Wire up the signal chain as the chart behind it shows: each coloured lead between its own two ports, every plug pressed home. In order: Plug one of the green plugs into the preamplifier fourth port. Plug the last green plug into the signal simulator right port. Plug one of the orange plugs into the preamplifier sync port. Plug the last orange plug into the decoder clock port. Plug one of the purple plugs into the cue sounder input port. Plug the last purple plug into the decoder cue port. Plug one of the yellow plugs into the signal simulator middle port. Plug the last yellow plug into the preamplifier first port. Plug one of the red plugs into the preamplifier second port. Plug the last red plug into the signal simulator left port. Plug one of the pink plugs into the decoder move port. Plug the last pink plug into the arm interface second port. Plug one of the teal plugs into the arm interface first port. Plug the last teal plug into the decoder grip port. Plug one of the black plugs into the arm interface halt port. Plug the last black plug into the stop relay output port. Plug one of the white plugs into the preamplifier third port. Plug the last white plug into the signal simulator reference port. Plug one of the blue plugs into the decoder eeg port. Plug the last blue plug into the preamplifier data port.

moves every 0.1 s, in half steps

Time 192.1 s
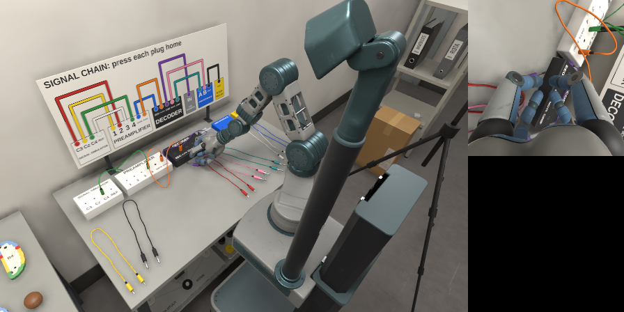C544 R474725482433573512462452579024t500478658i522500658m500522657r479500658e544611460

R497550483
R500544490502500502500
R500532498
R500518500500500500500
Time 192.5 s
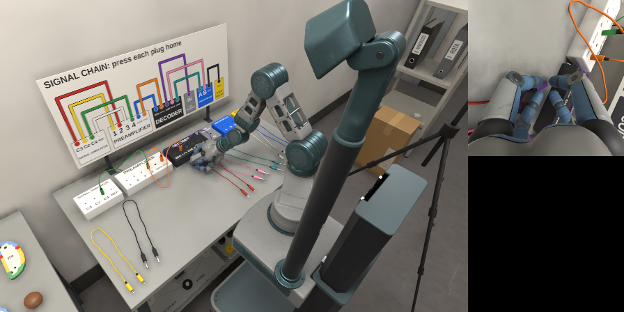C544 R473732481432572512462451579023t500479657i522500658m500522657r480500657e538618464

R502508500
hold
Rt500502499i495500498m500495498r504500498
Rt500507497i487500494m500487494r512500495
Rt500512494i480500489m500480489r519500490
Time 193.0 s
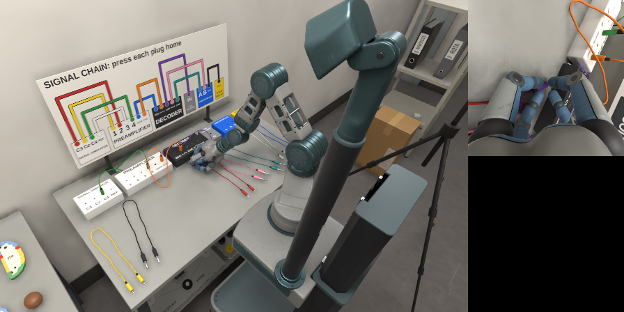C544 R473733480432573512462451579017t500481656i517500656m500517656r481500656e538618464

Rt500512494i482500490m500482490r520500489
Ri489500494m500489494r519500490
Ri491500496m500491496r518500491
Rt500518490i481500487m500481487r528500482
Rt500525484i472500478m500472478r537500472
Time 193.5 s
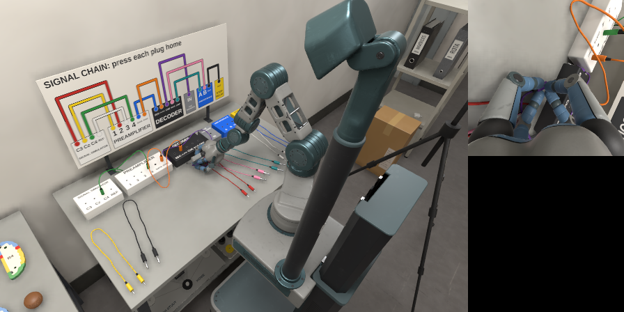C544 R473733480433573512462451579007t500483655i509500652m500509652r483500656e538618464

Rt500525484i471500477m500471477r538500471
hold
hold
hold
R503488496t500522487i476500482m500476482r533500476
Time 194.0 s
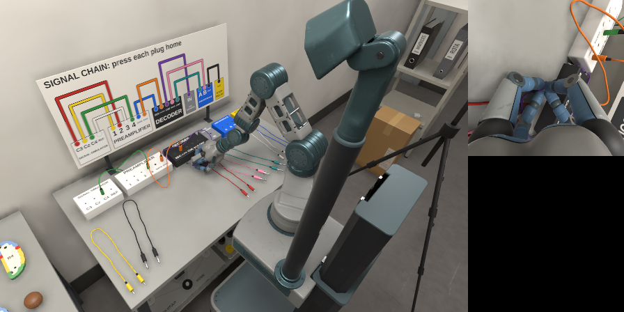C544 R473733480433573512462452579006t500483655i508500652m500508652r484500655e538618464

R507474495t500519489i479500485m500479485r531500480
R507462493t500515492i485500490m500485490r524500485
R507456495t500509496i493500496m500493496r516500492
R506448499t500506498i498500499m500498499r510500495
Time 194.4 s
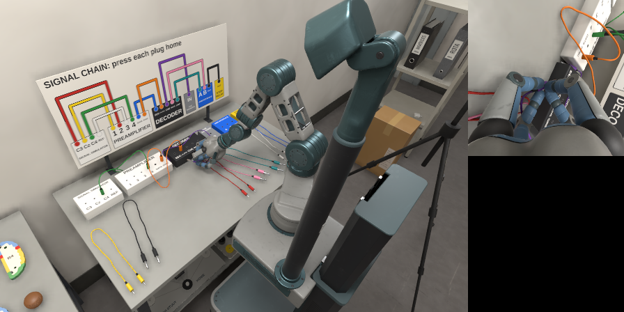C544 R475725479433573512462452579009t500482656i510500653m500510653r483500656e542612460

R505442505502498500500t500506498i498500499m500498499
R504436511508498502500t500507497i496500498m500496498r512500494
R501432516512496500500t500506497i497500498m500497498r510500495
R498426520514496501500t500507497i496500498m500496498r512500495
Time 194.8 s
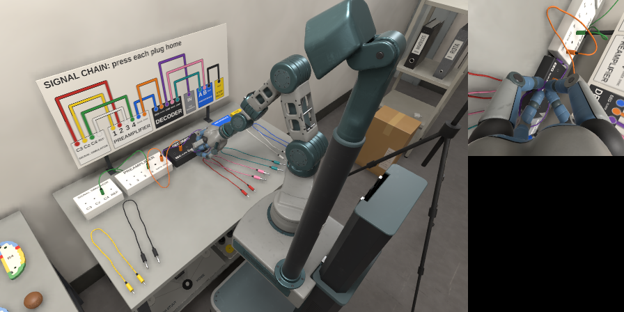C544 R475711482432572515460447575010t500481656i511500653m500511653r482500656e551605453

R495420525516496501500i498500499m500498499r510500496
R488416526518498504500t500506497r510500495
R483414525521498506500
R477414522523500507500
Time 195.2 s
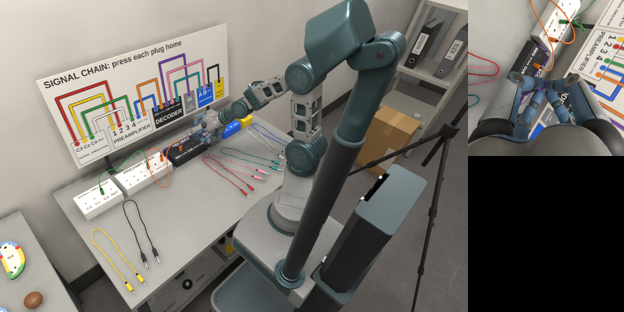C544 R473693488429567524461435566011t500481656i511500653m500511653r482500656e560600444

R470412518523500509500
R465414513522502513500
R461416512521504515500
R459416510519506516500
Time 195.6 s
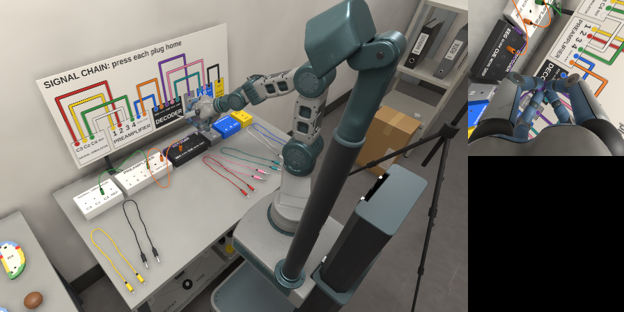C544 R465674491425556535469423555011t500481656i511500653m500511653r482500656e565598438

R460416508518508520500
R462416506516510524500e510500492
R465416503513512525500t500507497i496500498m500496498r512500494e507500495
R469414500511512527500
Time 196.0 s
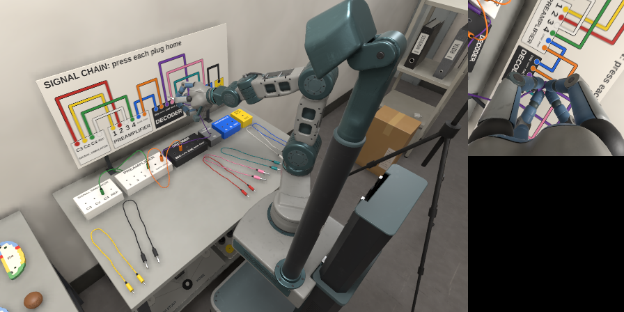C544 R457656492420538546486414548010t500482656i511500653m500511653r482500656e567598435

R469412494508512528500t500506498i498500499m500498499r510500495
R472412488504512529500
R479412485500512531500t500508496i495500497m500495497r513500493
R481412484495512532500t500509496i492500496m500492496r516500492
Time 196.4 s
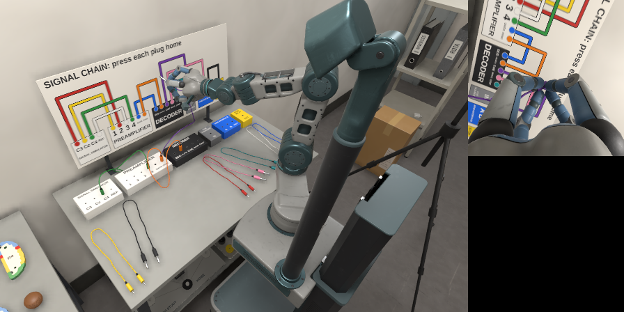C544 R452637490418520553509412547010t500482656i511500653m500511653r482500656e568597434

R481410482494512531500t500511494i490500494m500490494r518500490
R486410481492510529500t500512494i488500493m500488493r521500489
R490410481492510527500t500514492i486500491m500486491r523500486
R493416482491508525500t500512494i488500493m500489493r520500488
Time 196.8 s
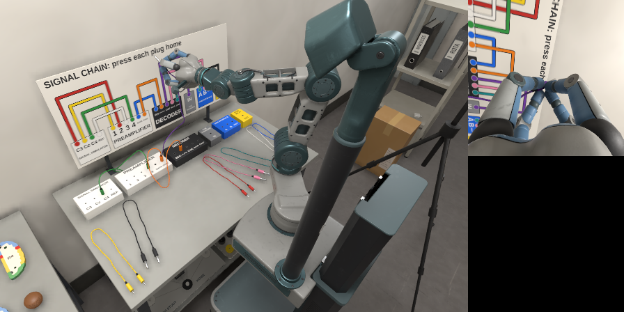C544 R449617486419507558530419551008t500482656i509500652m500509652r483500656e569598434

R495420483489506522500t500510495i492500495m500492495r517500490
R499424485490506518500t500508496i494500496m500494496r515500492
R502432488493506515500t500505498i499500499m500499499r509500495
R502438490494504511500
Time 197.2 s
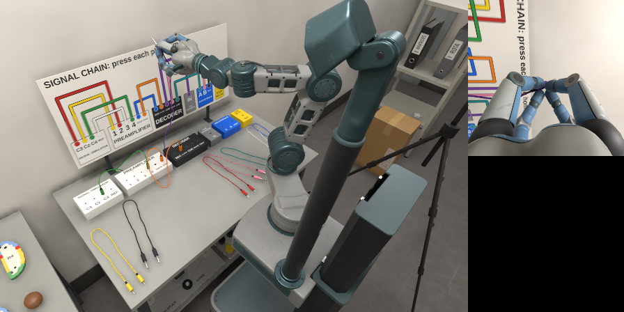C544 R449602483421501561542428555010t500482656i511500653m500511653r482500656e569599435

R504444491496502507500i498500499
R504450491
R502456492
R501464494
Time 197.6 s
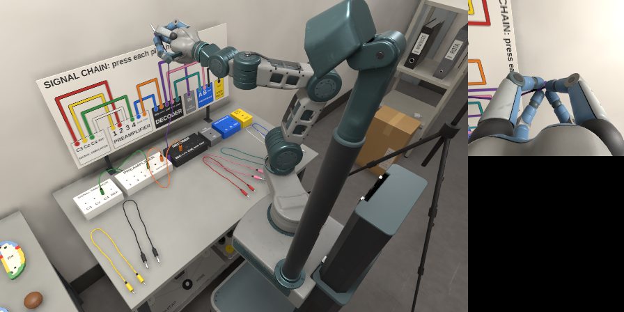C544 R450592482421500562544429556011t500482656i511500653m500511653r482500656e569599435

R503472495
R503484496
R500492498500500502500
hold
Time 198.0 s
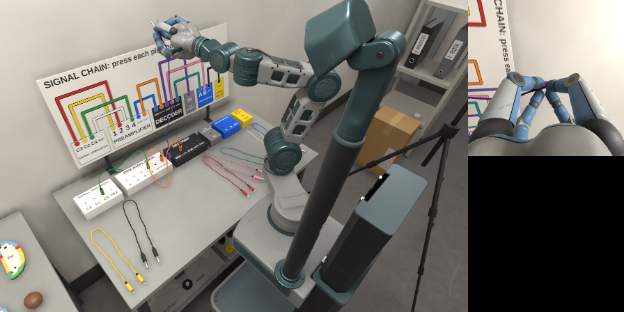C544 R450589481421500562544429556011t500482656i511500653m500511653r482500656e569599436

hold
hold
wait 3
R491492506
R481482512
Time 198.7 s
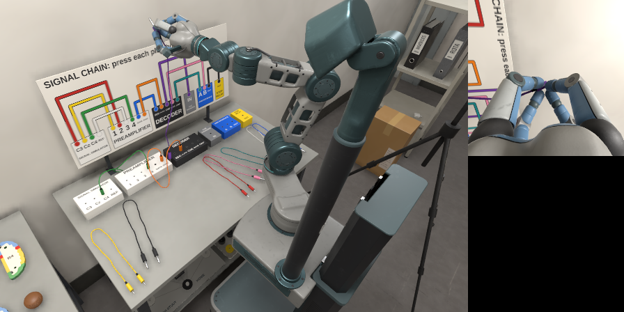C544 R449587482421499562544430556011t500482656i511500653m500511653r482500656e568599435

R474474515
R474468517
R472460517500498500500
R472452517500494498500t500507497i496500498m500496498r511500494
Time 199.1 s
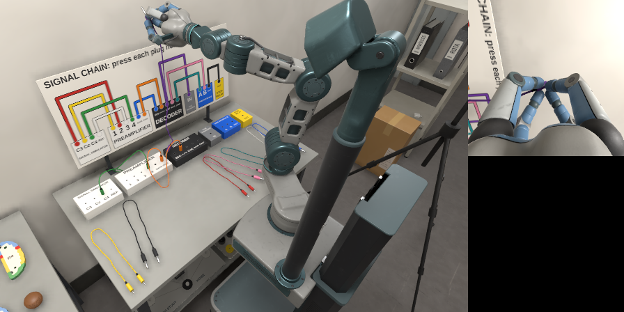C544 R443580486421500561543429556011t500482656i511500653m500511653r482500656e561598434

R479438514500486498500t500508496i494500497m500494497r514500493
R491428506498480498500t500510495i491500495m500491495r517500491
R511428488498476498500t500512494i489500494m500489494r519500490
R527438467499472496500t500513493i487500492m500487492r521500488
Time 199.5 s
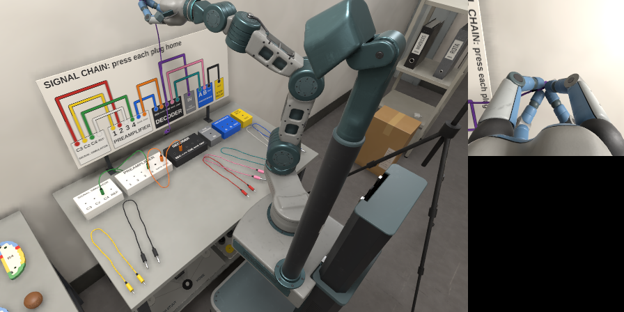C544 R442566485413503549533429563009t500482656i510500653m500510652r483500656e558598433

R543458448499468496500t500515492i485500490m500485490r523500486
R552482435499468496500m500486491
R551500429497468495500m500486491
R544510425497468493500i486500491
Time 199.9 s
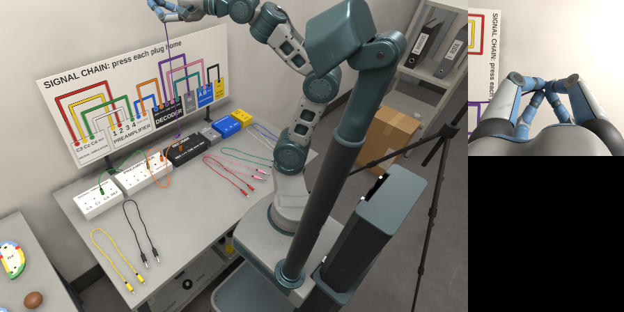C544 R451563471404506529516429569008t500483655i509500652m500509652r483500656e569598432

R540522427496472489500
R536528424497476485500
R528532422498480481500
R522536423496484479500
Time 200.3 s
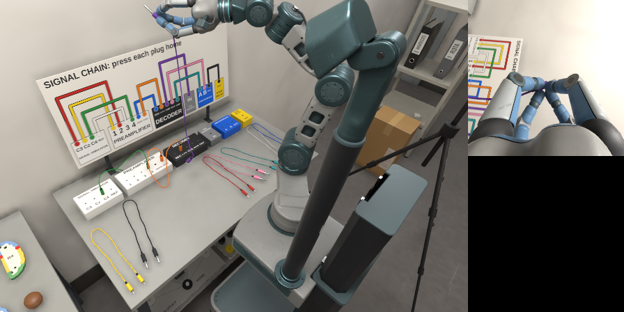C544 R459569455402517513497430571008t500483655i509500652m500509652r483500656e578599429

R516542424497486477500e516502510
R513548427497486475500
R511556437501488474500
R507562444506488473500
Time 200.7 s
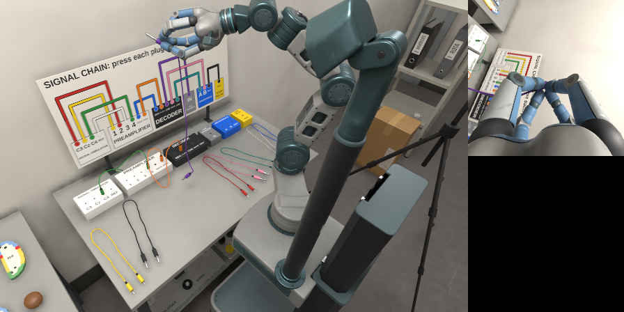C544 R461580440406534505479432570008t500483655i509500652m500509652r483500656e581600432

R503574458510488469500
R504580472515490468500e472518519
R503582486521486468500e477504514
R501584494528480465500e487486503
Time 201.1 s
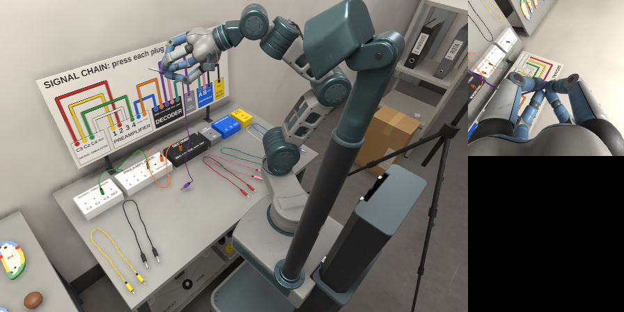C544 R462598435416554501457431558008t500483655i509500652m500509652r483500656e577603436

R505578503537470467500
R509572504541460468500
R509572508546452467500
R508574510550446465500
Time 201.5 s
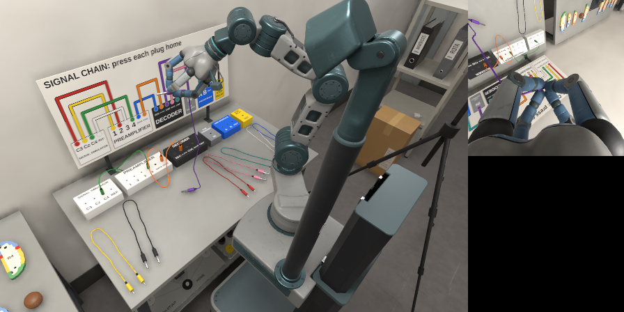C544 R464614436431573499429432518008t500483655i509500652m500509652r483500656e574599433

R510574512552444466500
R509572514554444466500
R513572517554440468500
R515574517553432470500e477514485
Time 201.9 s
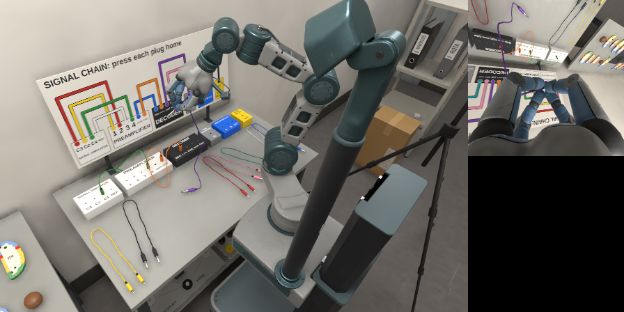C544 R467630439449586504420455461008t500483655i509500652m500509652r483500656e568599432

R517574524550424476500
R519574528547418479500
R520572533545414481500
R518570530542410482500
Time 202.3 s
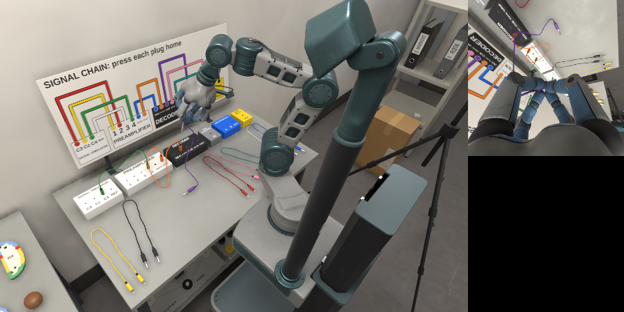C544 R471645445460591506457487411008t500483655i509500652m500509652r483500656e567600430

R519568535540410484500
R522566539538414483500e504496503
R523564546535430487500e507496506
R524562552529454490500
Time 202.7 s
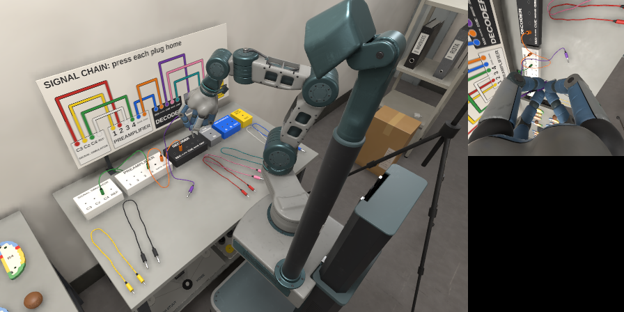C544 R476660454466594509511514402008t500483655i509500652m500509652r483500656e568600430

R525560558521480496500
R522556562516502501500
R523550566513514505500
R523546568511518504500
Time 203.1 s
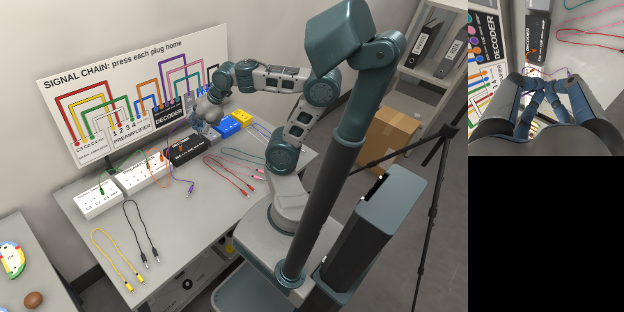C544 R481671467466592519511524404008t500483655i509500652m500509652r483500656e569599429

R522546570511520504500
R522544572511518504500
R524542572511518506500
R524540572512516509500
